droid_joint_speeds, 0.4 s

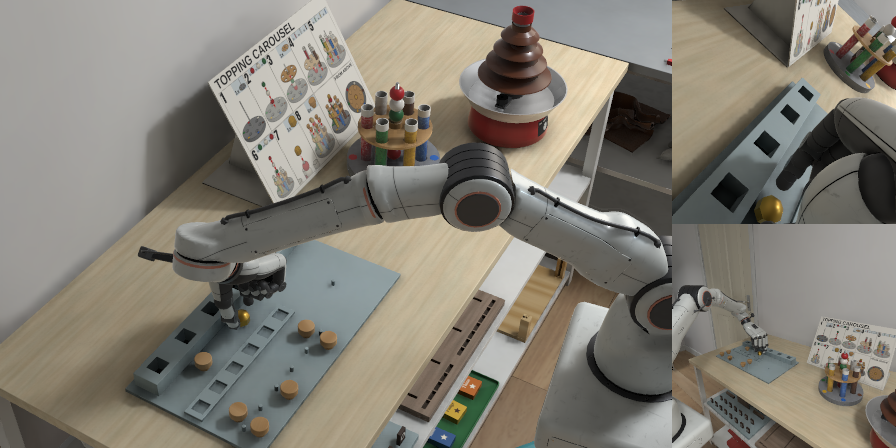R joints -22 52 61 -66 100 89, 730 125 44, -1 -1 -100, 2 -100 1, 21, tips 22 37 177, 22 96 178, 9 61 105, -14 57 93, -30 55 85. Torso joints 420. Base. Camera 114 1178 1290, 29 -70 -66, -92 -39 0

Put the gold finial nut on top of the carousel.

[0.00, 0.04, 0.02, 0.03, -0.07, 0.06, 0.85, 0.000, 0.000, 0.000, 0.000, 0.000, 0.000, 0.000, 0.000, 0.000, 0.000, 0.000, 0.000, 0.000, 0.000, 0.000, 0.000, 0.000, 0.000, 0.000]
